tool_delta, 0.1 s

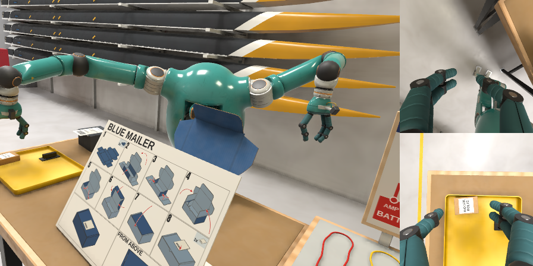R -665 363 907, -28 94 18, 55 0 83, 85, tips 0 -52 145, 12 51 147, -12 51 146. L 437 257 917, 1 100 0, -97 1 -22, 35, tips 0 27 146, 12 -26 146, -12 -26 147. Base. Camera 465, 3 29 96, 99 -10 0

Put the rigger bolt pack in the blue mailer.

R486500540501500498500t500500500i500500500 L500500500500500500501t500500500i500500500m500500500 B500500500
